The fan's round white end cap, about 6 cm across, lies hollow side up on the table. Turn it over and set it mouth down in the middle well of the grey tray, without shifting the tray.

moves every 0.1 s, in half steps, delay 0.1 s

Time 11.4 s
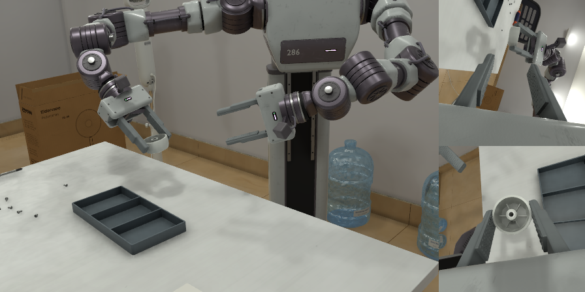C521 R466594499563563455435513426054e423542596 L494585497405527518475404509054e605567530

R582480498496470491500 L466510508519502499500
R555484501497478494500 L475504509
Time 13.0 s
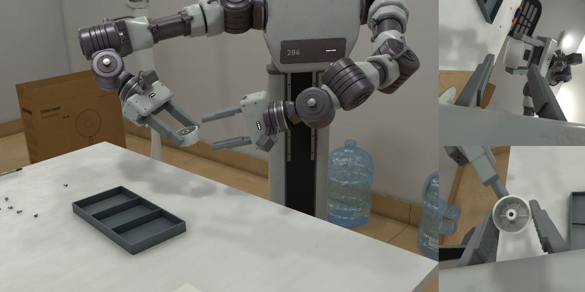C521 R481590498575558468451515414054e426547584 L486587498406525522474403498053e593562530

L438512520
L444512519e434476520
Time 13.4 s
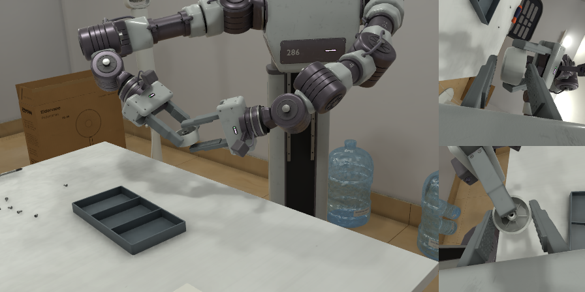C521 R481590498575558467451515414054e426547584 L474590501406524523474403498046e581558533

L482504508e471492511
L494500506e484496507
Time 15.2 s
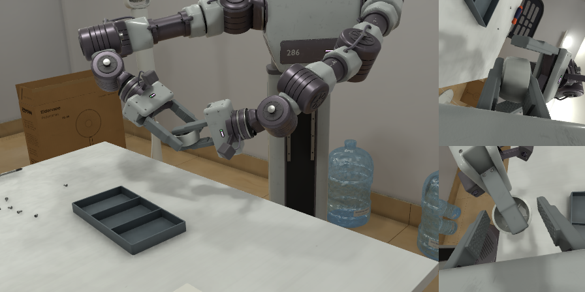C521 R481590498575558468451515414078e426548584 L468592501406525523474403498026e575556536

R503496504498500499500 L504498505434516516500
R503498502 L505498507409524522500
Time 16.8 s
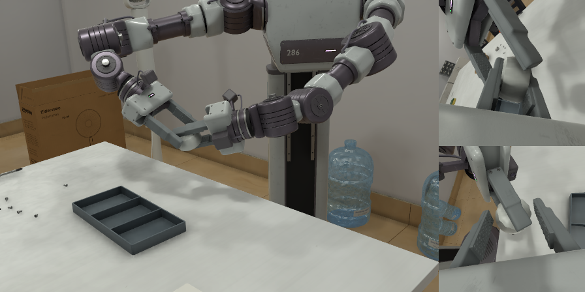C521 R481590498575557467451515414064e426548585 L469592502406525522531591527026e582552532

hold
hold
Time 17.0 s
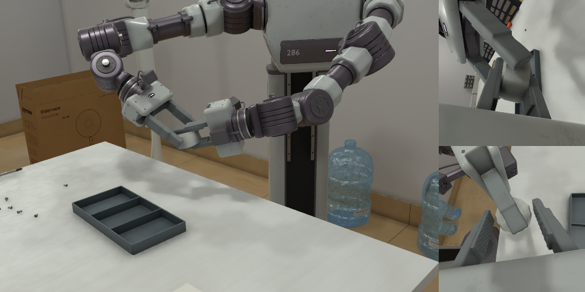C521 R481590498575557467451515414064e426548585 L468592502406525522526596504026e581552532

R503498504500500500482 L503498504500500500500
hold
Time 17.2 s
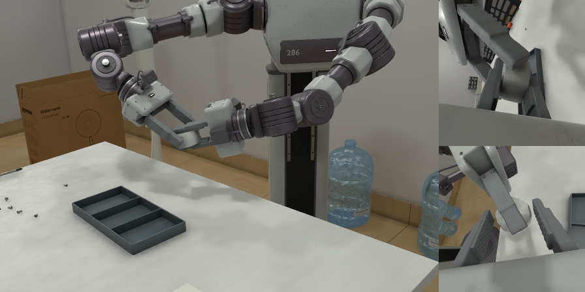C521 R481590498575557467451515414064e426548585 L469592502406525522526597502026e581552532

hold
hold
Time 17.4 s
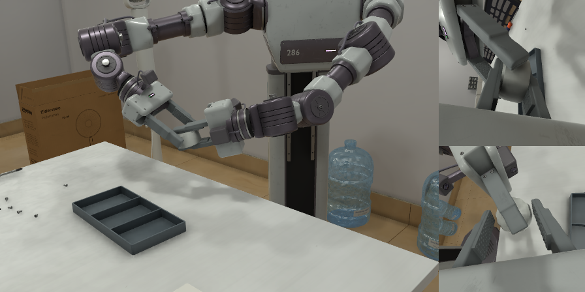C521 R481590498575557467451515414058e426548585 L468592502406525522526597502026e581552532

hold
hold
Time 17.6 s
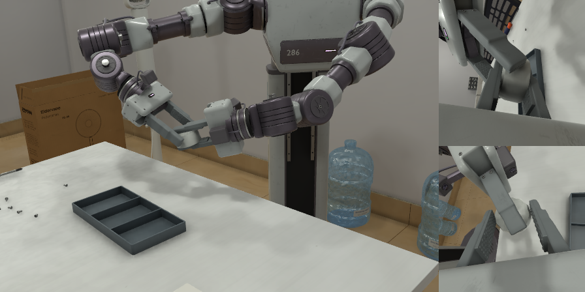C521 R481590498575557467451515414054e426548585 L468592502406525522526597502026e581552532

hold
hold
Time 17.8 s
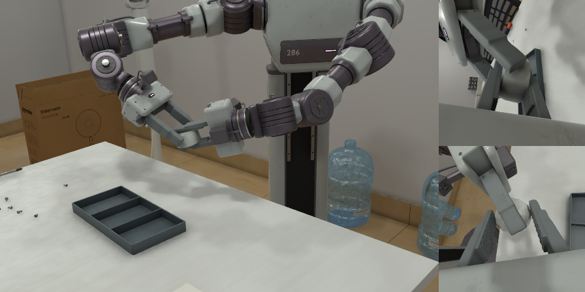C521 R481590498575557467451515414054e426548585 L468592502406525522526597502026e581552532

R503496504500500500490 L503498502501500498510
hold
hold
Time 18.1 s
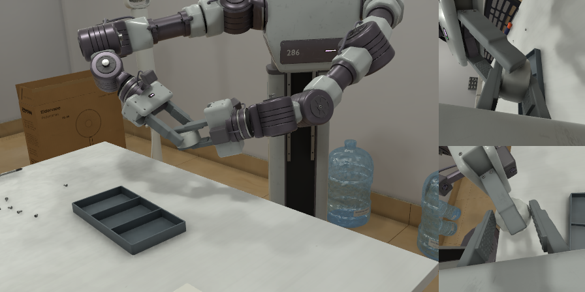C521 R481590498575557467451515414054e426548585 L468592502406525522526597502027e580552532

hold
L521492500500500500518
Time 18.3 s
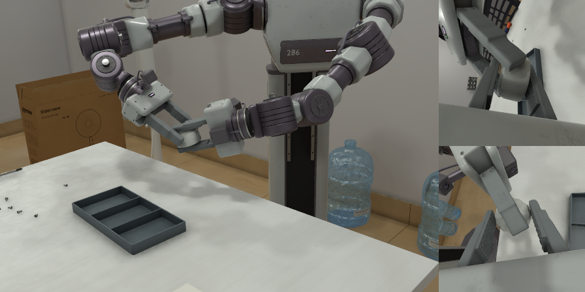C521 R481590498575557467451515414053e426548585 L468592502406525522526596502036e580552532

L551484492
L578472484
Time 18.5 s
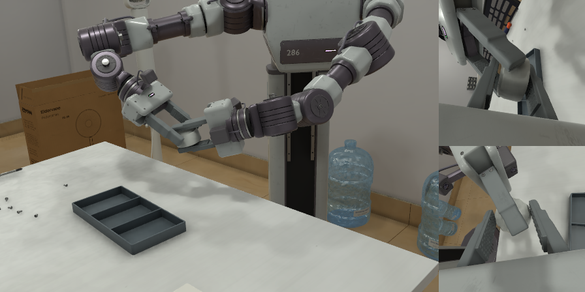C521 R481590498575557467451515414053e426548585 L469592502406525522526596502041e581551531

L590462482499500502500
R493502496501504503500 L581462486
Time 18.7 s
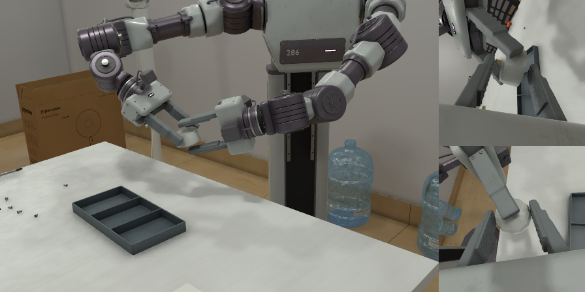C521 R481590498575557467451515414053e426548585 L476589500406525522526596502055e589547528

R472508484502512505500 L555468492
R447518468501520510500 L529478498
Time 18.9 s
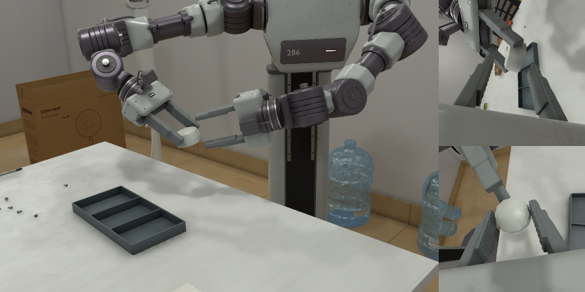C521 R481590497575557467450515414053e426548585 L485586498406525522526597502054e597542525

R428526453503526515500 L511490501
R420536443504530518500
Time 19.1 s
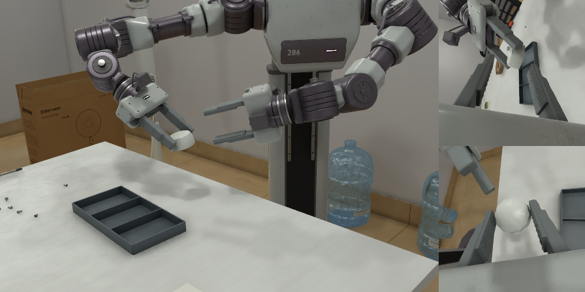C521 R476592494571560462445514418053e426547584 L488583497406525522526597502054e600539525

R421542440503532520500
R425548442503534520500
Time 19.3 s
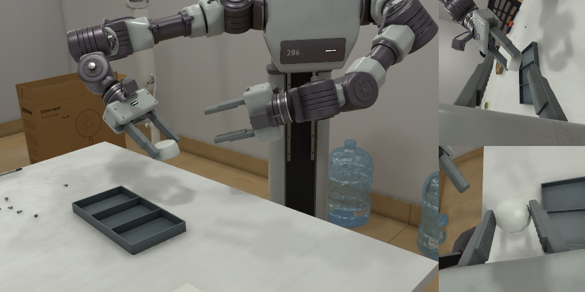C521 R467595489563564457436511424053e427548582 L488583497406525522526597502054e600539525

R433554448503534520500
R446558458502532517500
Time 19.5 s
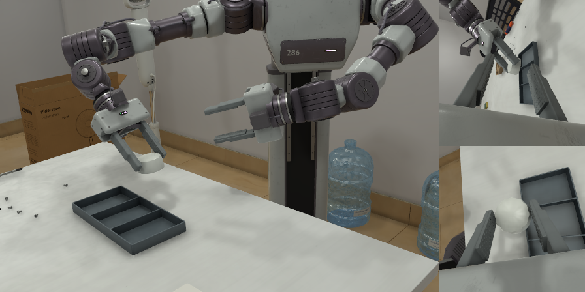C521 R459600482554568451428508432053e428549579 L489583497406525522526597502054e600539525

R462558469501526514500
R478548483501518510500
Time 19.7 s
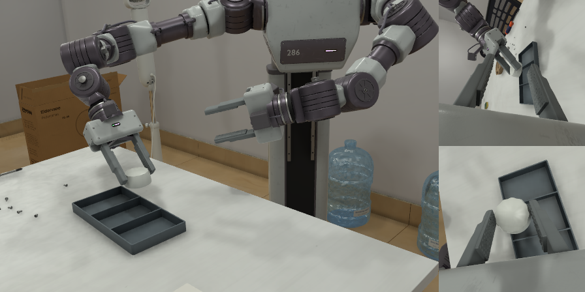C521 R453606477544572446420504440053e429551578 L489583497406525522526597502054e600539525

R490536494501510507500
R498522499
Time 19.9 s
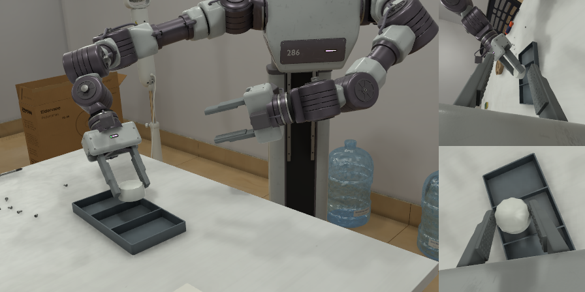C521 R450612475538574444416501446053e430553577 L489583497406525522526597502054e600539525

R502508501
hold
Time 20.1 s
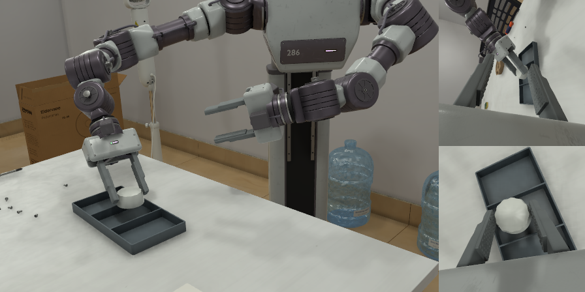C521 R450614475536574443415500447053e430554577 L489583497406525522526597502054e600539525

hold
hold
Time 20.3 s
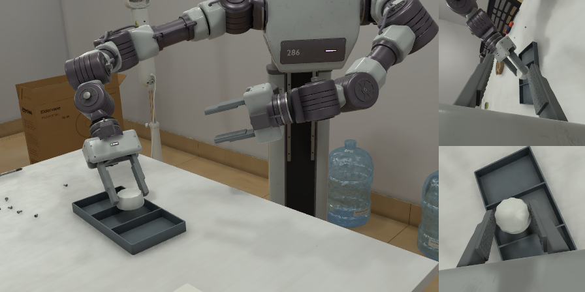C521 R450615475536574443415500447053e430554577 L489583497406525522526597502054e600539525

hold
R498498499
R492498493
R492498491
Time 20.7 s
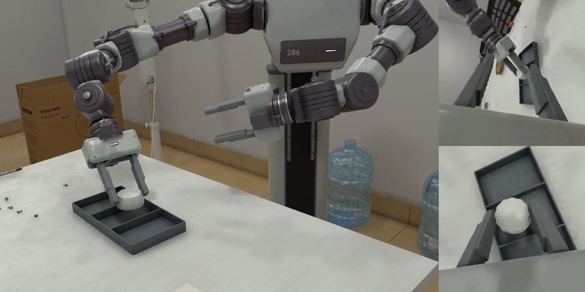C521 R450615475536574443415500447053e430554577 L489583497406525522526597502054e600539525

R492498493
R497498498
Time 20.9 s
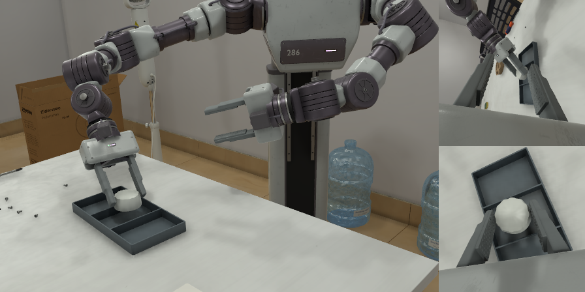C521 R448615473536574443415500447053e431554575 L489583497406525522526597502054e600539525

hold
R502496501
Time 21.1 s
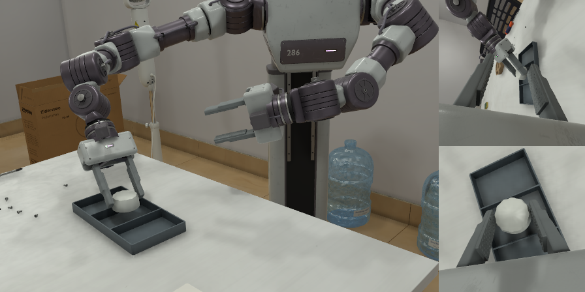C521 R448615473536574443415500447053e431554574 L489583497406525522526597502054e600539525

hold
hold
R501508503
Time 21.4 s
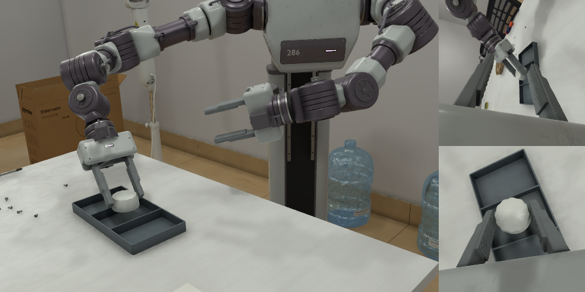C521 R448615473536574443415500447053e431554574 L489583497406525522526597502054e600539525

R501518503500502500500
R501526503
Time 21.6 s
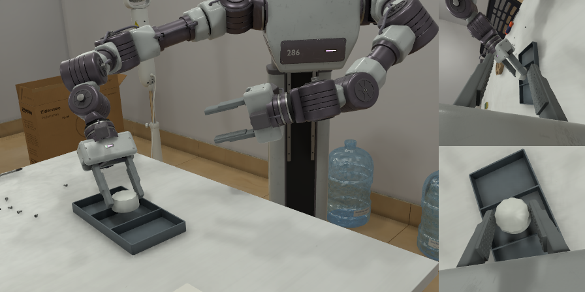C521 R448615473536574443415500447053e431554574 L489583497406525522526597502054e600539525

R502524501
R502518501
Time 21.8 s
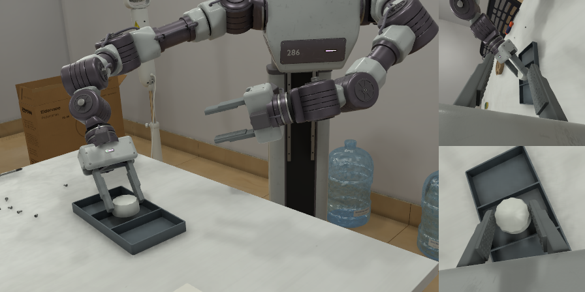C521 R447618473535574443415500448053e432555574 L489583497406525522526597502054e600539525

R503514504
R503510504
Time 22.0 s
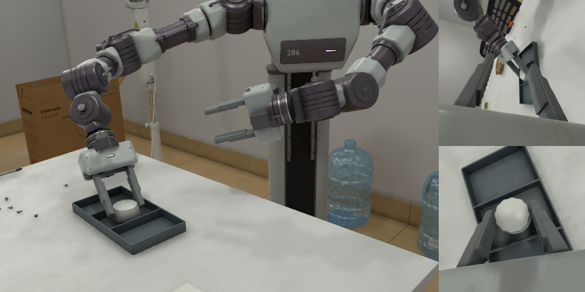C521 R447621472535574443415500448053e432556574 L489583497406525522526597502054e600539525

R503506504
R502502501
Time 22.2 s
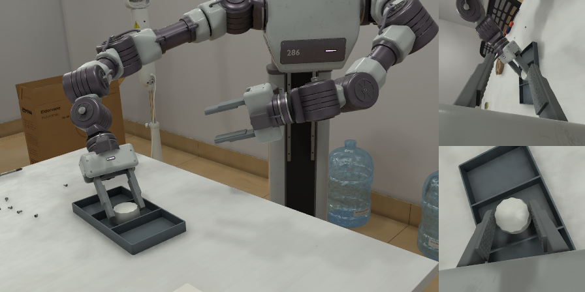C521 R447622473535574443415500448053e432557574 L489583497406525522526597502054e600539525

hold
hold
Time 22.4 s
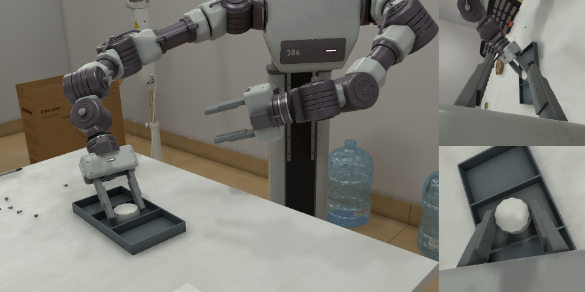C521 R447623473535574443415500448053e432557574 L489583497406525522526597502054e600539525

R503498502499500502510
hold
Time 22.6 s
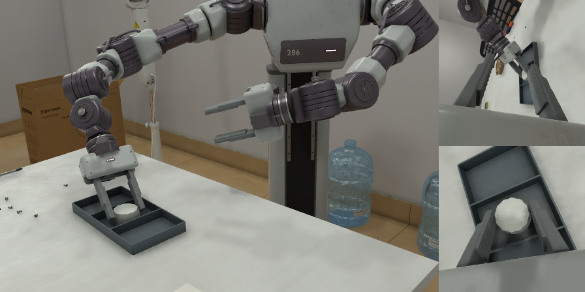C521 R447623473535574443415500448053e433557574 L489583497406525522526597502054e600539525

hold
R501498503500500500500
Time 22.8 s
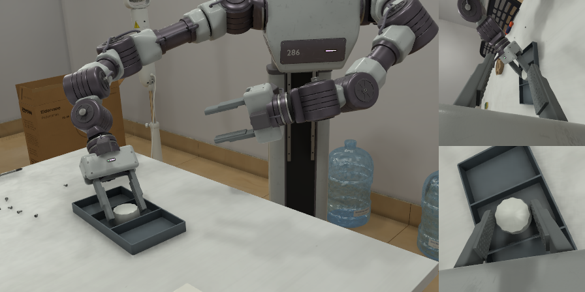C521 R448623473535574443415500448062e432557574 L489583497406525522526597502054e600539525

R501494503
R503480504
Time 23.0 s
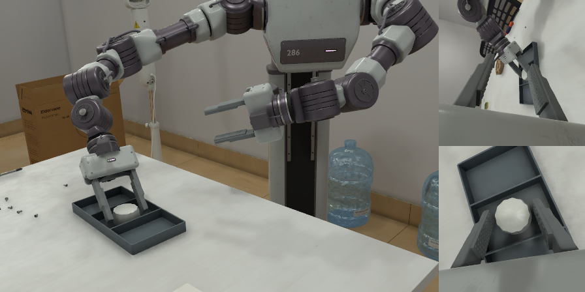C521 R448623472535574443415500448064e432557574 L489583497406525522526597502054e600539525

R502460505
R498438508
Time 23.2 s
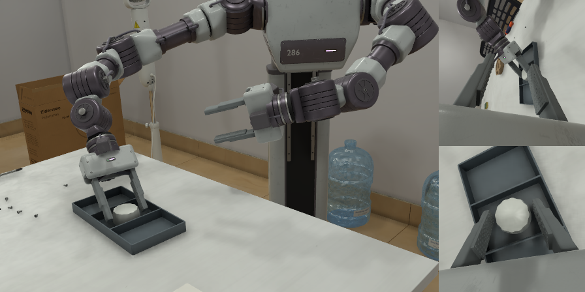C521 R448622473535574443415500447064e432557574 L489583497406525522526597502054e600539525

R495422513
R491412520
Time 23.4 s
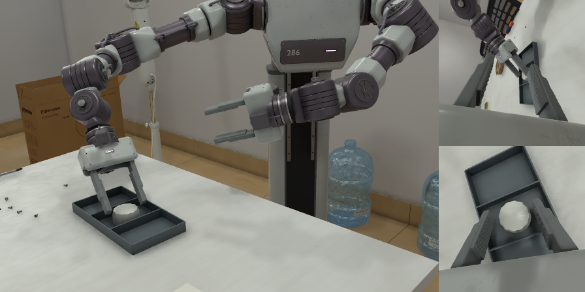C521 R447616473535574443415500448064e431554575 L489583497406525522526597502054e600539525

R490416526
R489430528
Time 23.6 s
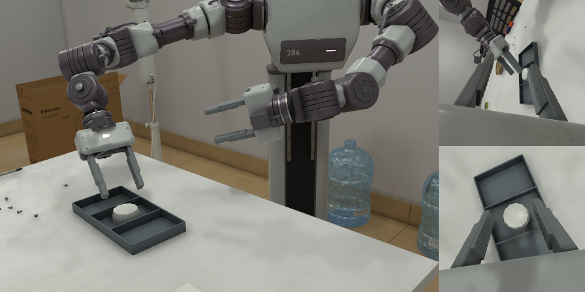C521 R446608475535574443415500448064e430551577 L489583497406525522526597502054e600539525

R488448525
R493470517
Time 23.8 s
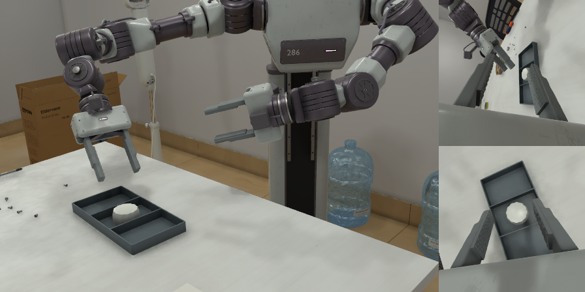C521 R445600477535574443415500448064e428547579 L489583497406525522526597502054e600539525

hold
hold
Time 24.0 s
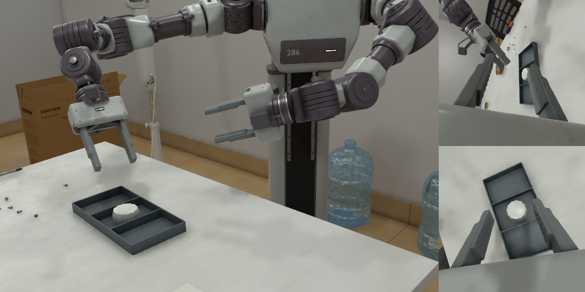C521 R443597479535574443415500448064e427546581 L489583497406525522526597502054e600539525

hold
hold
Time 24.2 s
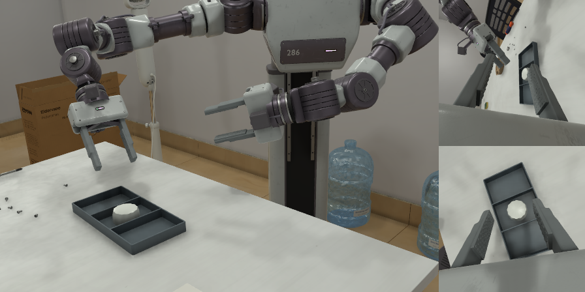C521 R444597479535574443415500448064e427546580 L489583497406525522526597502054e600539525

hold
hold
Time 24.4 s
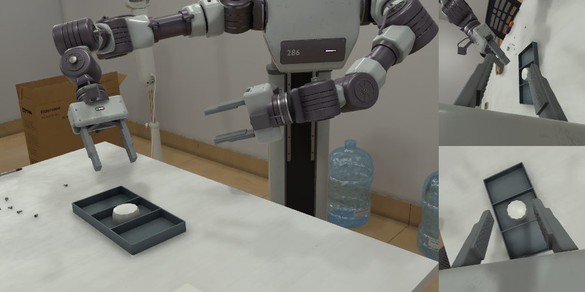C521 R444597479535574443415500448064e427546580 L489583497406525522526597502054e600539525

hold
hold
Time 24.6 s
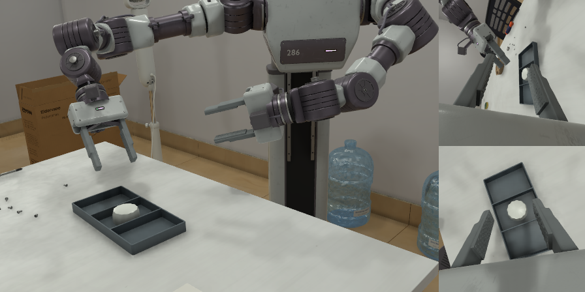C521 R444597479535574443415500448064e427546580 L489583497406525522526597502054e600539525

hold
hold
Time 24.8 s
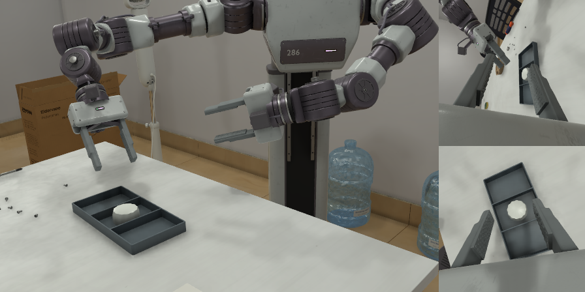C521 R444597479535574443415500448064e427546580 L489583497406525522526597502054e600539525

done
